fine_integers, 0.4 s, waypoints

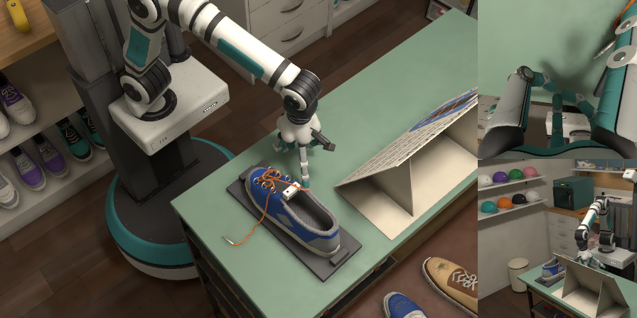R 523 153 36, -13 8 -99, -78 -62 5, 12, tips 0 -14 132, 113 -37 129, 8 12 132, -8 11 132, -112 -36 130. Base. Camera 1087 -420 1114, -48 33 -81, 66 75 -8
52291,15318,3625,-28015,13659,2359,1216,0,-1403,13230,11277,-3673,12917,800,1179,13226,-823,1129,13231,-11246,-3646,12950,0,0,0

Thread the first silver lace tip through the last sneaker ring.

52395,15054,2810,-28019,13655,2352,1235,0,-1435,13237,11268,-3638,12948,792,1174,13260,-861,1129,13208,-11242,-3656,12969,8,-6,-3
